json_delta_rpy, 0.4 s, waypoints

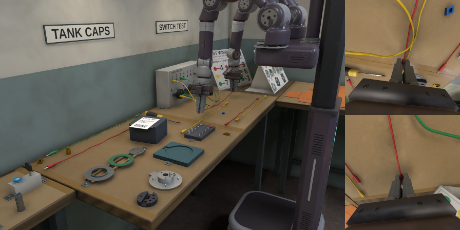R 376 -259 45, 1 -18 -98, 100 3 1, 10. L 364 206 48, -1 17 -99, -100 -4 0, 9. Base. Camera -229 1371 468, 51 -79 -32, -84 -54 -2

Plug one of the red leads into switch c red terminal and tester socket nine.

{"right": {"position": {"x": -60.7, "y": 5.7, "z": 91.6}, "rotation": {"roll": 0.1, "pitch": 0.1, "yaw": 5.2}, "grip": 0.00}, "left": {"position": {"x": -58.8, "y": -12.5, "z": 91.7}, "rotation": {"roll": 0.2, "pitch": 0.0, "yaw": -5.2}, "grip": 0.00}, "base": {"forward": -0.1, "left": 0.0, "turn_left": 0.0}}
